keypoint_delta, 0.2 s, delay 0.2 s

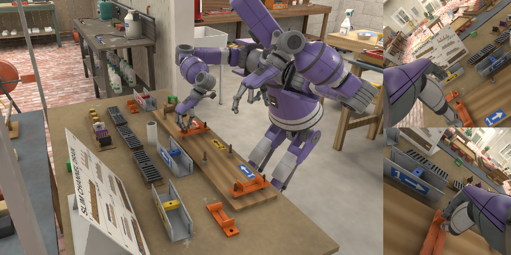R -29 652 1224, 2 100 2, -93 3 -36, 2, tips 15 36 124, 24 52 125, 6 54 125, -10 43 55. L 191 410 912, 0 100 0, 93 0 36, 96, tips 15 12 123, 23 -105 124, 6 -106 125, -10 -40 67. Base. Camera 728, 0 47 88, 100 0 0

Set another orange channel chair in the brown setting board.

R503496500504499502495499499t500497500i500503500m500503500r500500500 L473559453473501489529501509t500481501i501522501m500520500r500500499 B500500500
